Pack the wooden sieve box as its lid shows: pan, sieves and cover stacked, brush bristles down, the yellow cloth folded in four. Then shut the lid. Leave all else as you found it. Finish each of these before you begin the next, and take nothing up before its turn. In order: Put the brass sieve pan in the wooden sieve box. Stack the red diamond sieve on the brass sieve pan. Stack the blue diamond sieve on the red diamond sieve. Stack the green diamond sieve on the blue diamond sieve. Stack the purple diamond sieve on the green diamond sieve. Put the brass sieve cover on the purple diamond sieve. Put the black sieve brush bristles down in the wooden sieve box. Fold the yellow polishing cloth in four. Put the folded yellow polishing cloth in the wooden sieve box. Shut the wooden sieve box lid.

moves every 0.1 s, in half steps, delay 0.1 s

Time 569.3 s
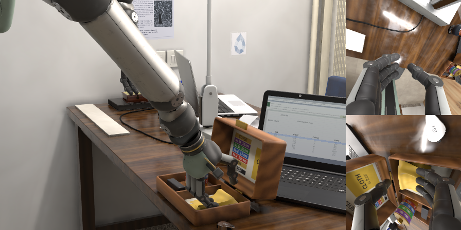C514 R526615537544583534423554468055t500463645i523536647m500536647r477536646e459501471 L472582678517596480565474428017t500518645i523483647m500483647r477483647e400480725

R520474522487508493500
R519478519487510493500
R515482516489508496500
R507490509
R501496503498502499500
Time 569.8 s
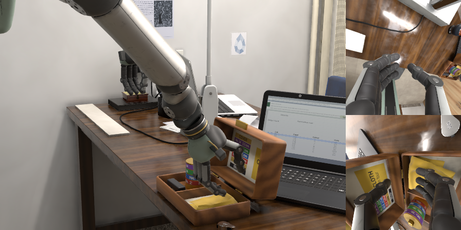C514 R531609541550584522423554468055t500463645i523536647m500536647r477536646e463499475 L472582678517596480565473428017t500518645i523483647m500483647r477483647e400480726

hold
hold
R486492497495500507500t500502500i500498500m500498500r500498500
R473486497493500514500t500505500i500495500m500495500r500495500
R462480495490500522500t500509500i500491500m500491500r500491500
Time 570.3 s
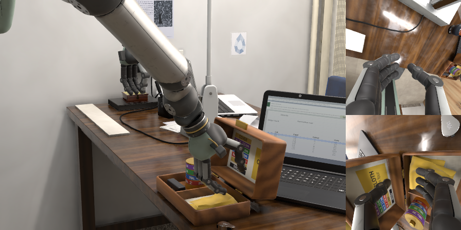C514 R530609541548585520421552467055t500463645i523536647m500536647r477536646e464498476 L472582678517596480565474428017t500518645i523483647m500483647r477483647e400480726

R450478493488498528500t500511500i500489500m500489500r500489500
R448476492487500531500t500512500i500488500m500488500r500488500
R452474491487500531500t500504499i500498500m500498500r500498500
R464460500487500531500t500501500i500499500m500499500r500499500
R480446510488500528500t500502500i500498500m500498500r500498500
